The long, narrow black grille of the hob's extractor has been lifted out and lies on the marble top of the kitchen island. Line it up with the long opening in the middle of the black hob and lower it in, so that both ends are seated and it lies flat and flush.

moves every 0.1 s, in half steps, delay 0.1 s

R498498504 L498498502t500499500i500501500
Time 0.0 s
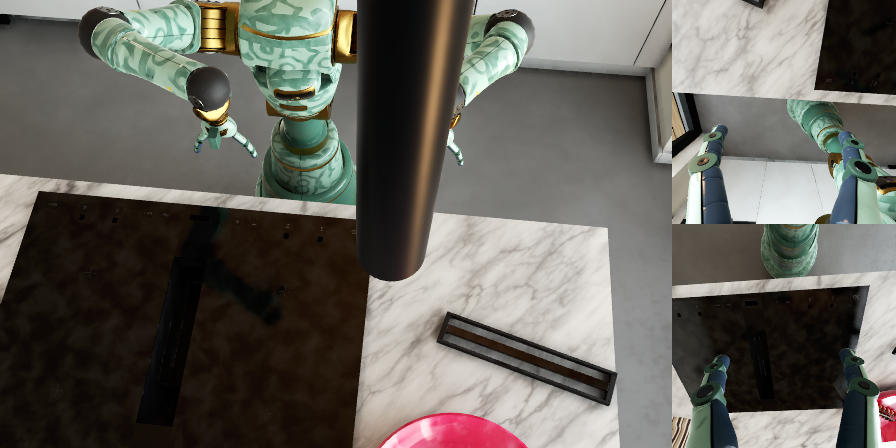C562 R448773429500600500599500489083t500451596i500549597e399742469 L537780428500600500401500511083t500550596i500451597e571757478

R489498511 L504504492498494496500t500490500i500512500
R477500525 L515510479496486490500t500488500i500512500e495504484
R462500540 L524518461493478484500t500489500i500511500e493510474
R449498552 L533524446491470480500t500492500i500510500e489508469
R443498559 L539528436487464477500t500494500i500511500
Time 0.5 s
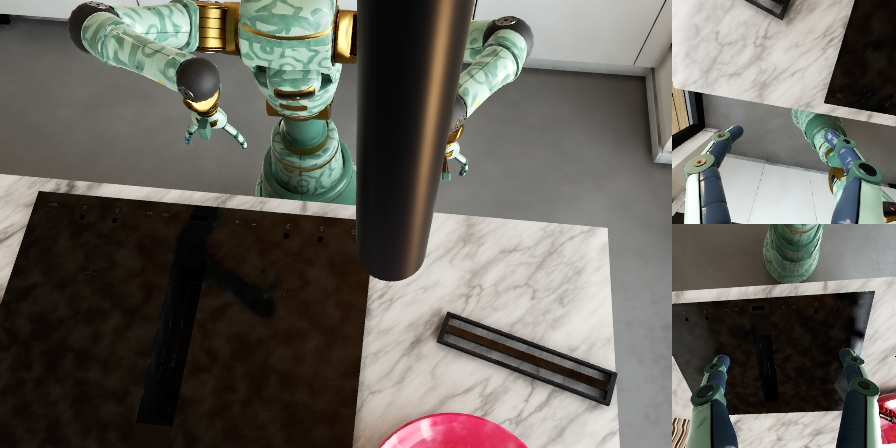C562 R441773437500600500599500489083t500450596i500549597e391743474 L542784419511599497401511495059t500536597i500465597e570758473

R437500565 L543532430483460475500t500495500i500511500
R435500569 L548532426479460473500t500495500i500511500
R435498569 L548532426477458471500t500494500i500511500
R439498565 L548530426473458473500t500493500i500505500e472514453
R445498557e461530552 L548530424469458472500t500492500i500505500e474526451
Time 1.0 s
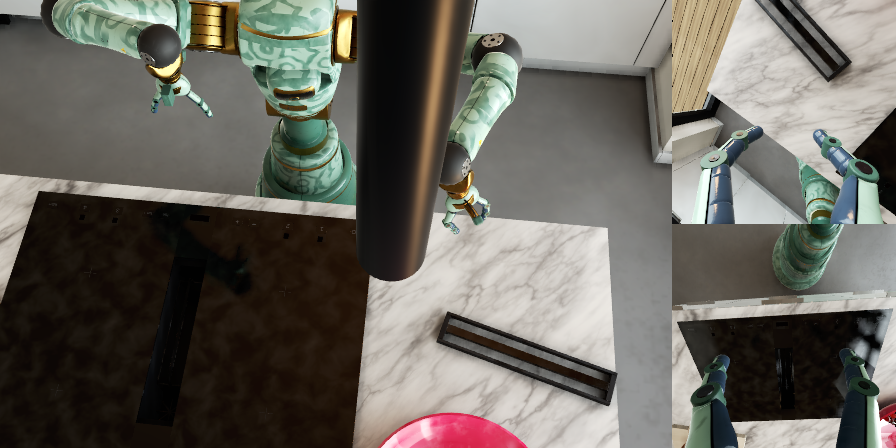C562 R424773454500600500599500489083t500450596i500549597e376751490 L555793399538592488415529455035t500526597i500481597e563759463

R458498546e472524543 L550530424465458474500i500502499e470532448
R470500533 L550528424463460474500t500488497i500520493e466532448
R483500521 L550528424459460474500t500495500i500501500e461536446
L548526422453462474500t500488497i500514495e455540446
L546522428453466476500t500502501i500492502e451546448
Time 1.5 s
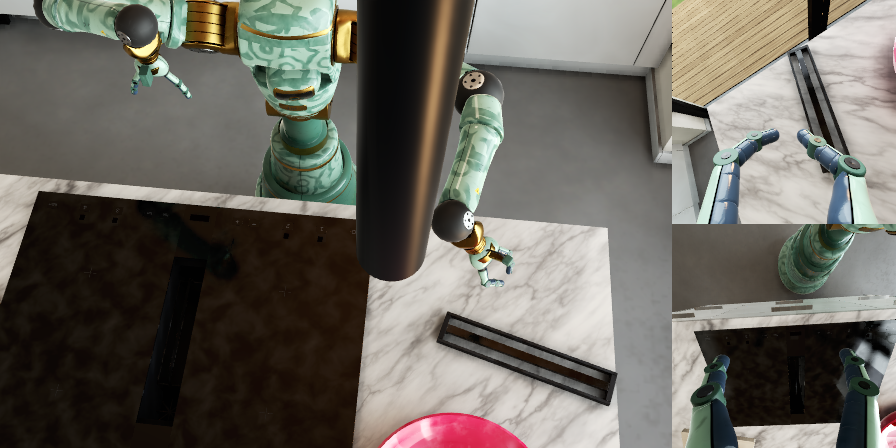C562 R417774461500600500599500489083t500450596i500549597e371755497 L569801377565573478447522418012t500514596i500491595e554768449

R500498502 L541520438455470478500
L534514452467478484500
L524508465482490491500
L515504483
L506500496
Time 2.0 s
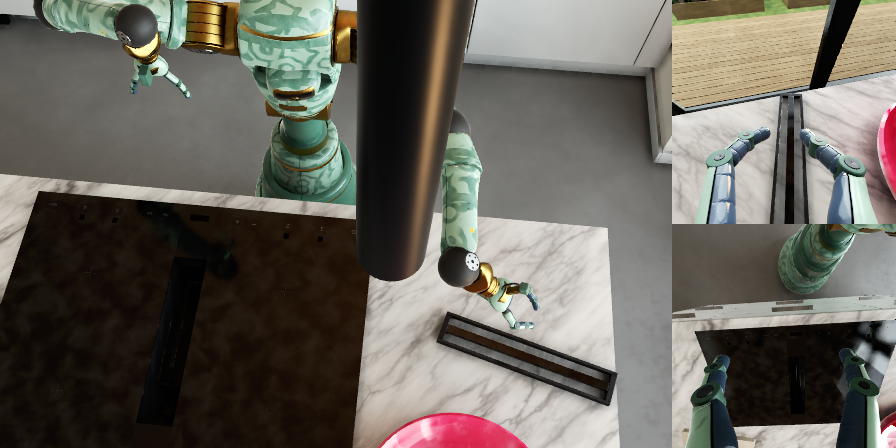C562 R416773461500600500599500489083t500450596i500549597e371755497 L578804364577558473463506407022t500517596i500484596e541777440

hold
hold
hold
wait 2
R500498504
hold
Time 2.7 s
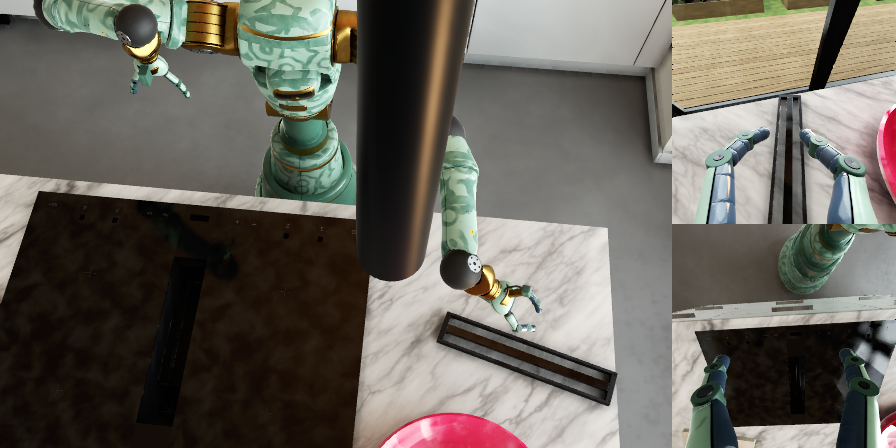C562 R417773461500600500599500489083t500450596i500549597e371755497 L578804364577558473463506407023t500517597i500484596e541778439

hold
hold
R502506504e499516486 L498506504e496516496
R502518502e495540472 L498520504e500538496
R500532500e496560466 L500534504e504556496
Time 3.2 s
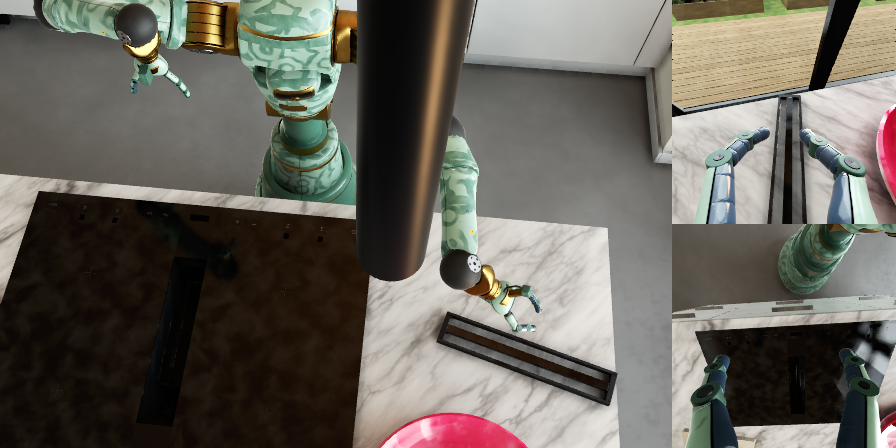C562 R417774461500600500599500489083t500450596i500549597e371759494 L578806364577558473463506407023t500517597i500484596e541781439

R500546500e495568470 L502546504e506566496
R500552502e495562482 L500552504e506568496
R500544504e498548492 L500544506500500500500e504562496
R500540504e498542496 L500540506e502558496
R500536504e500538496 L500536506e500552496
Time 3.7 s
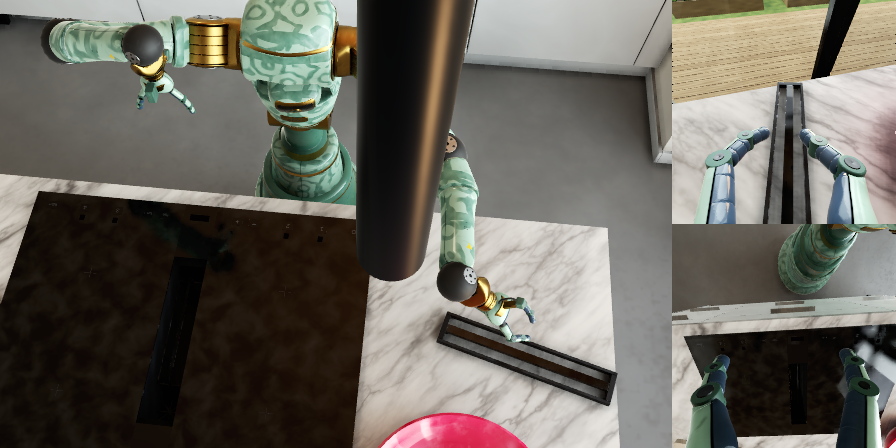C562 R416787461500600500599500489083t500450596i500549597e369775491 L578818364577558473463507407023t500517597i500484596e544798439

R500536502e500536494 L500534504e500550496
R500534502e500536494 L500534504e498550494
R500534502e500536496 L500534504e498552494
R500536504e500538496 L500534504e498556494
R502532504e500538494 L498532504e496560494
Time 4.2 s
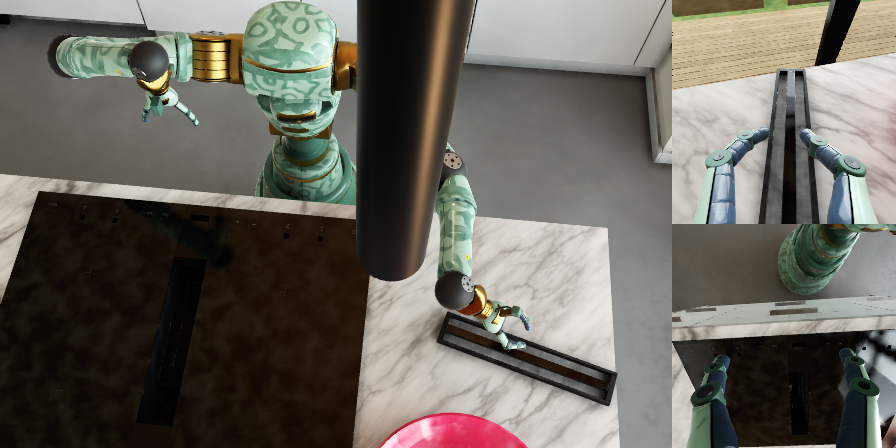C562 R416797461500600500599500489083t500450596i500549597e369785490 L578828364577558473463506407023t500517597i500484596e546813439

R502522504e502530492 L500520504e494554492
L500506504e490532494
R500500504 L500498506e490514496
Le492504498
hold
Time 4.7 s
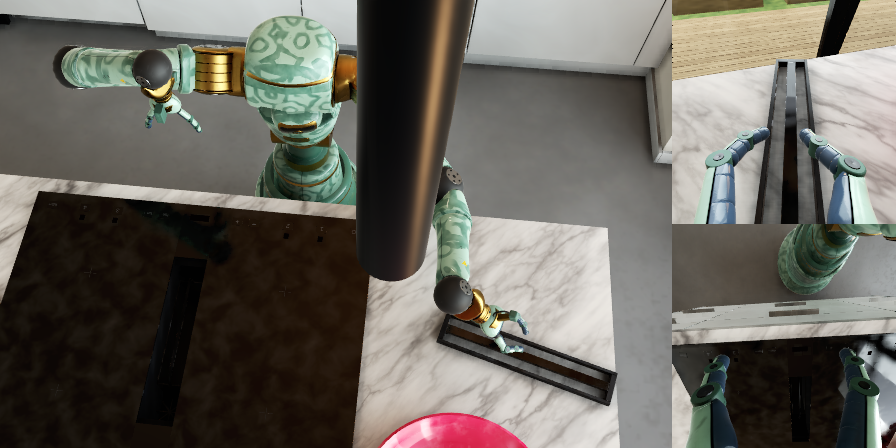C562 R417801461500600500599500489083t500450596i500549597e369788490 L578832364577558473463506407023t500517597i500484596e545821438

hold
L494520500502500508500
L490542498505500514500
L490548498505500512500
L496544500502500508500
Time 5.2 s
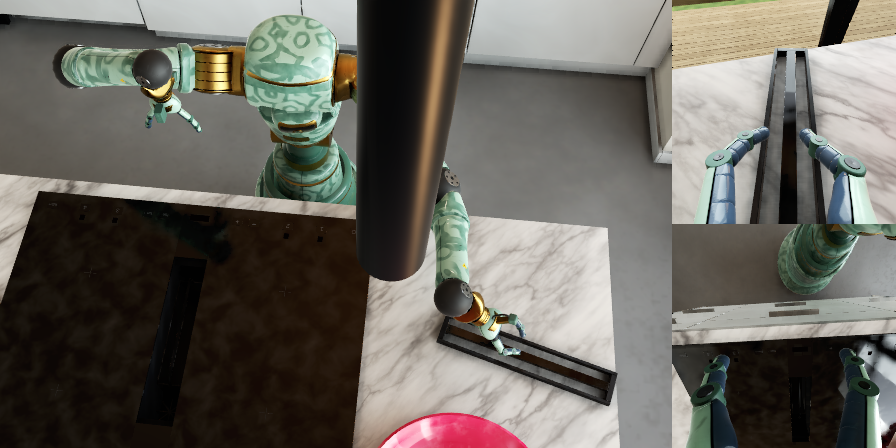C562 R417801461500600500599500489083t500450596i500549597e369788490 L577838364573564475462506408023t500517597i500484596e543822437

L498536502
L500526504500500502500
L500516504
L500510504
hold
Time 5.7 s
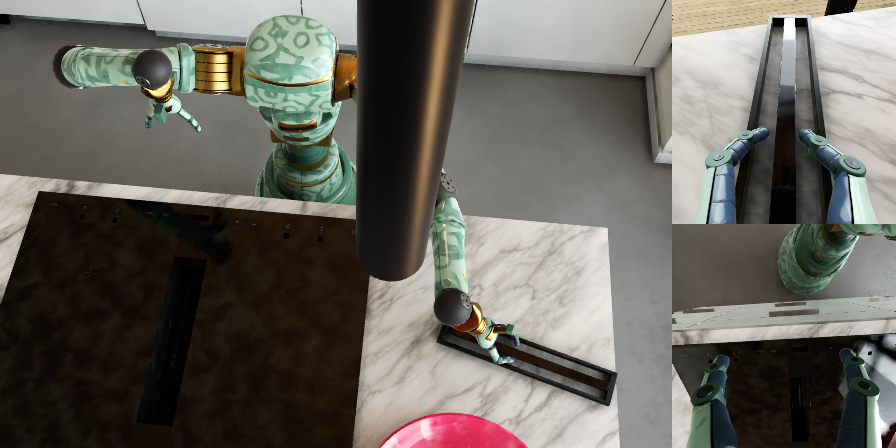C562 R417801461500600500599500489083t500450596i500549597e369788490 L576846363571566475462506408022t500517597i500484596e542824437

hold
L500506504t500495500i500503501
L500508504
Lt500495500i500504501
L502508504t500495500i500505500
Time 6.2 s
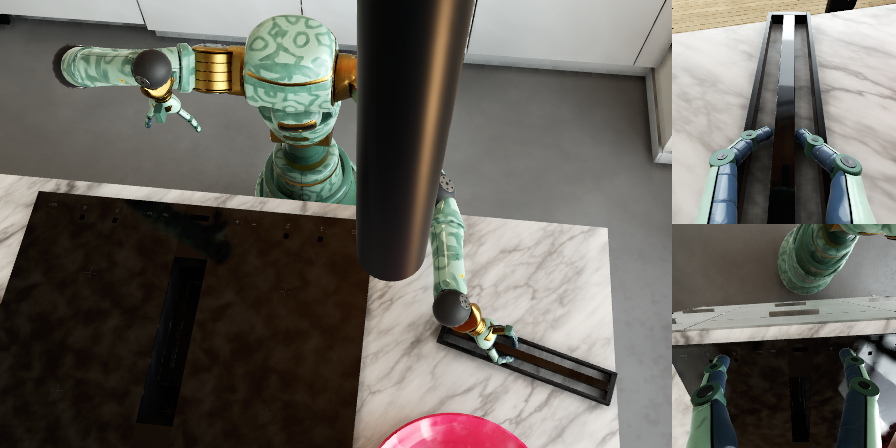C562 R416801462500600500599500489083t500450596i500549597e369788490 L576846363571566475462506408014t500513597i500488597e542825437

Lt500492497i500511496
Lt500478486i500531477
Lt500468472i500539454
Lt500467468i500538448
L504496506t500468469
L504486506t500469470i500538450
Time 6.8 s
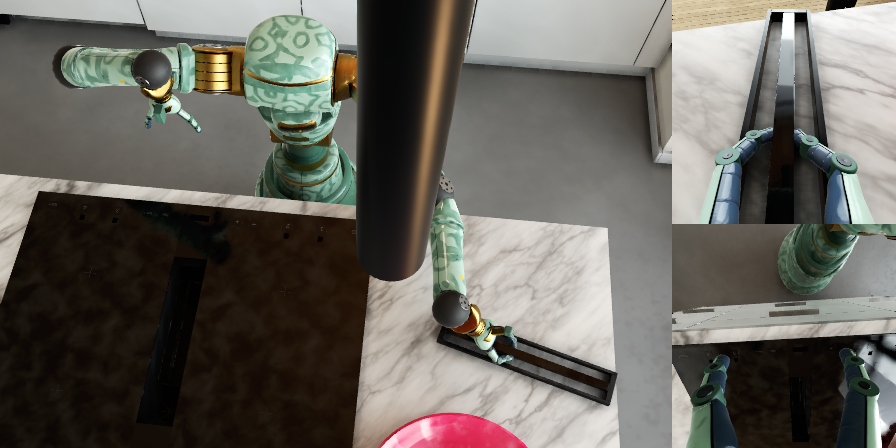C562 R416801461500600500599500489083t500450596i500549597e369788490 L576847363571566475462506408009t500510595i500490596e542825437

L502470504t500471475i500538455
L498458504t500471475i500539452
L498446506498500498500t500470473i500539449
L498438506498500496500i500539450
L498440504498500496500
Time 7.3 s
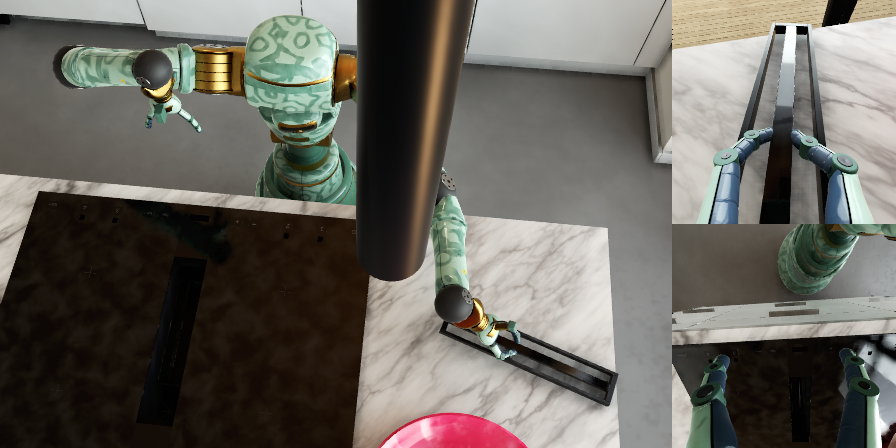C562 R417801461500600500599500489083t500450596i500549597e369788490 L576837363571565475462506407009t500509594i500489596e542820437

L498448504498500496500
L500468504
hold
hold
hold
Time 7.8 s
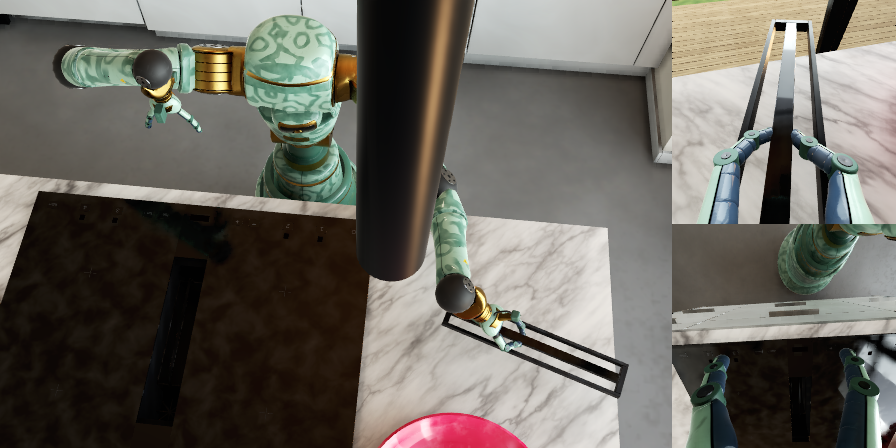C562 R417801461500600500599500489083t500450596i500549597e369788490 L576829363573564474462506407009t500509594i500489596e542817436

hold
L498496506
L498496508
L498496508
hold
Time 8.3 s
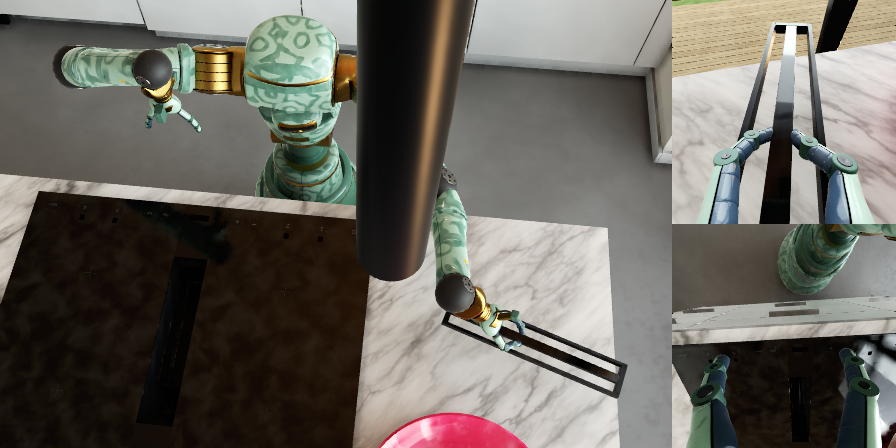C562 R417801461500600500599500489083t500450596i500549597e369788490 L576829364573564475462506407009t500509594i500489596e542817436

Lt500470474i500538449
hold
L496496504
L480488503500504500500
L460476502500506500500e496494500
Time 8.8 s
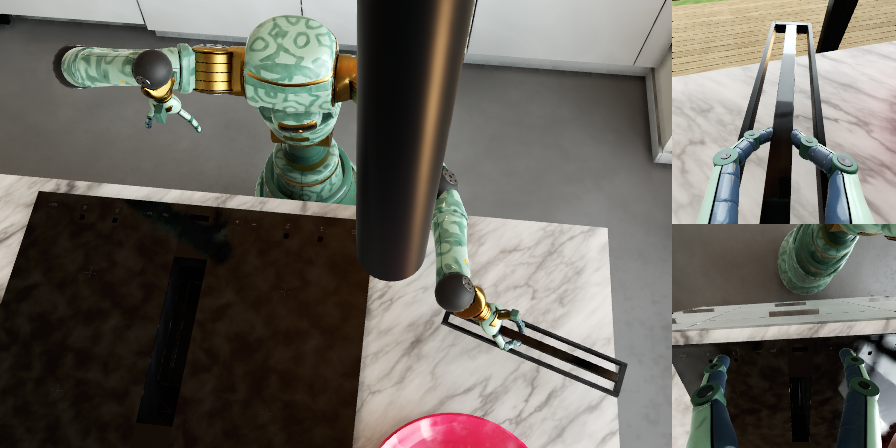C562 R417801461500600500599500489083t500450596i500549597e369788490 L576829364573564474462506408009t500509594i500489596e542818436

L438468503498510500500e494494496
L422462502498514500500e486496493
L408460501500518500500e478494491
L400460503500520502500
L396460505500522502500
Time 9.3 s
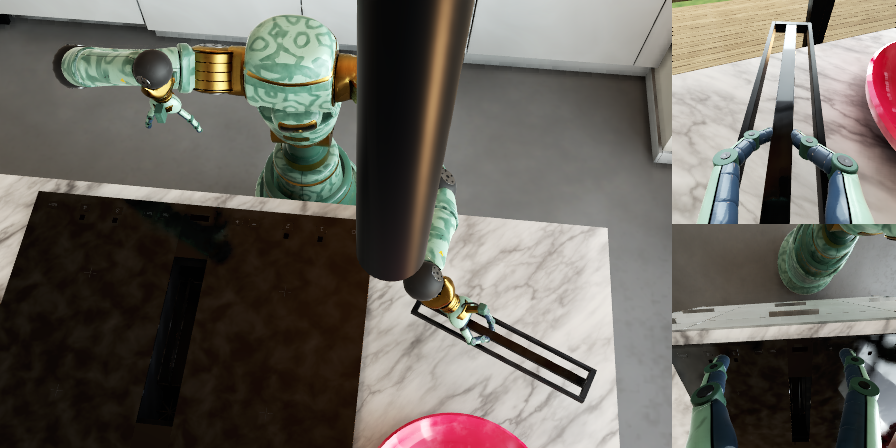C562 R417801461500600500599500489083t500450596i500549597e369788490 L556820363568564465451505413009t500509594i500489596e539816435

L396462505498524502500
L396468505498526502500
L396472507500528502500
L395474509500528502500e459490488
L393476509498528502500e458488490
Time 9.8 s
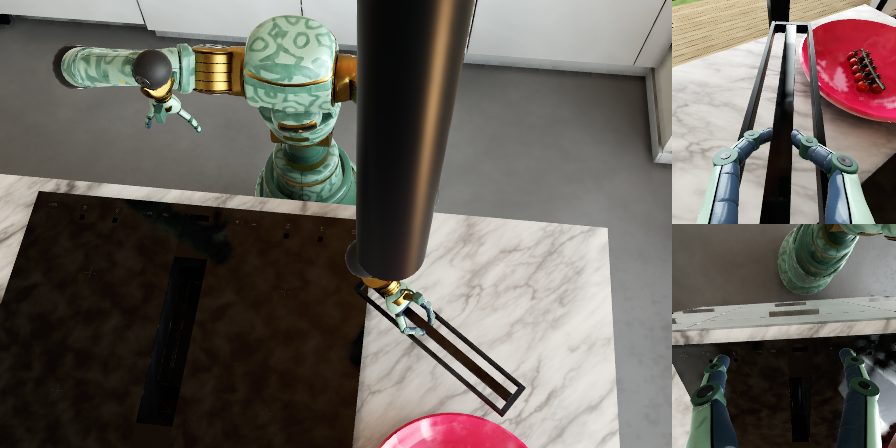C562 R416801461500600500599500489083t500450596i500549597e369788490 L527812363557565450431503427009t500509594i500489596e530815432

L393478511498530504500
L393480513498530504500
L395486513498530502500
L395488513500530502500t500470475i500538448
L395490513500530502500e446490497
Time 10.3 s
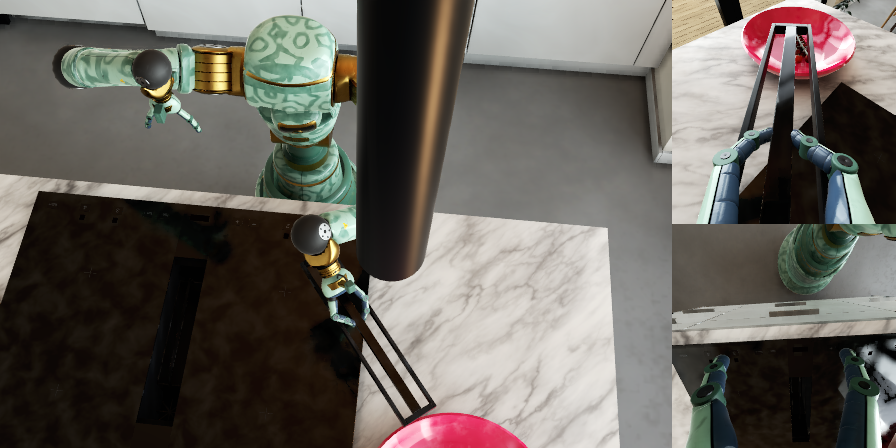C562 R416801461500600500599500489083t500450596i500549597e369788490 L497807366539566435414501449009t500509594i500489596e517814430

L393494515498530504500e448490499
L395496517498530504500e446492501
L395498517498530502500e444496505
L395502519498528502500e442494507
L397506519498526502500
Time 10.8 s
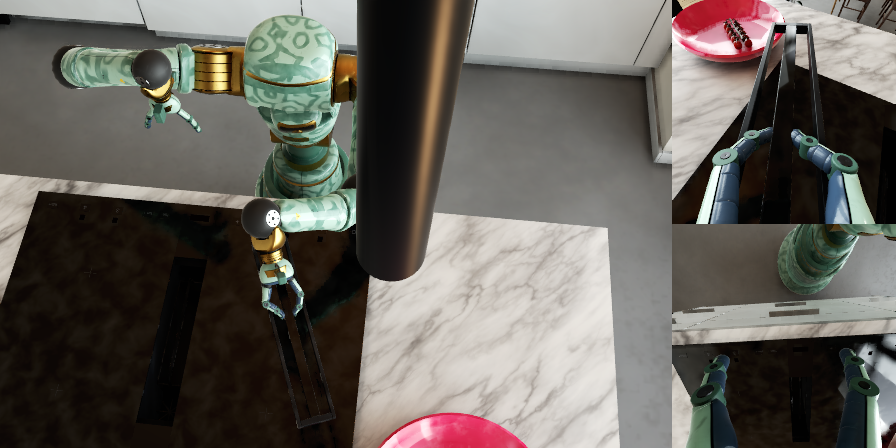C562 R416801461500600500599500489083t500450596i500549597e369788490 L467807369518566427403498475009t500509594i500489596e503812431

L397508521500526504500
L397510521500526504500
L399514523498524502500
L401516523498522502500
L409518522498518502500
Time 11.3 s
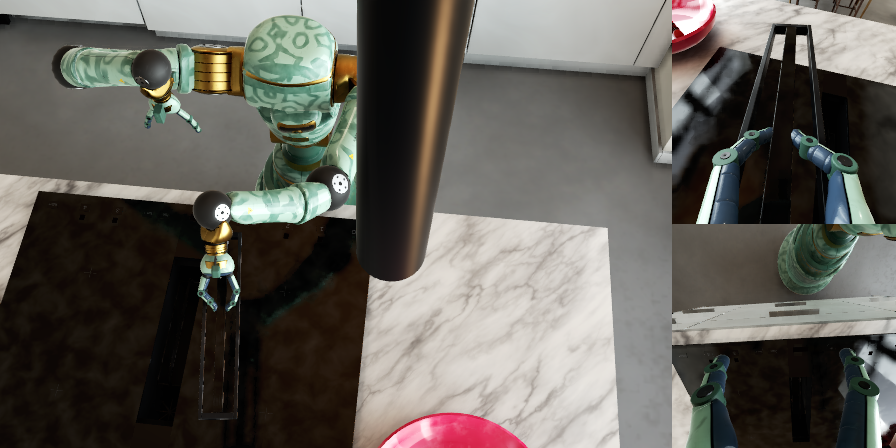C562 R416801461500600500599500489083t500450596i500549597e369788490 L438811374499566425400496498009t500509594i500489596e486811436

L423518522498514502500
L441514519500510502500
L457510514500508502500e467480522
L471506511e481474517
L488502507498502500500e494480510
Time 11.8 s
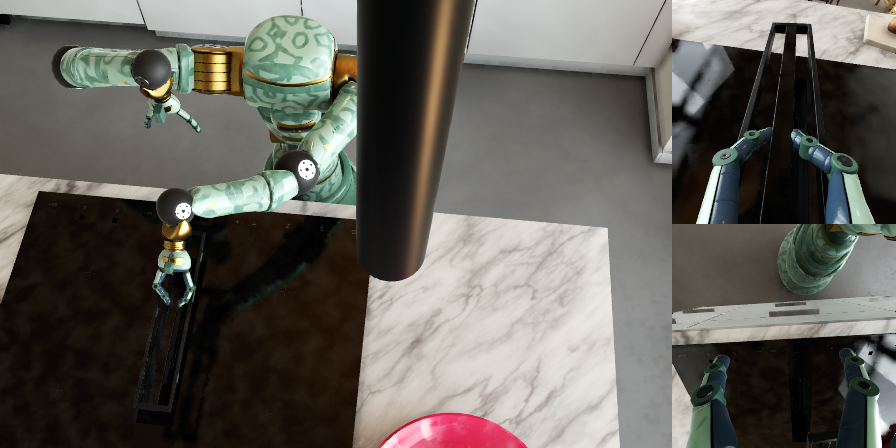C562 R416801461500600500599500489083t500450596i500549597e369788490 L420815377490565425401495509009t500509594i500489596e475807442

L498500506e496488504
L502498504
Lt500471476i500537447
hold
hold
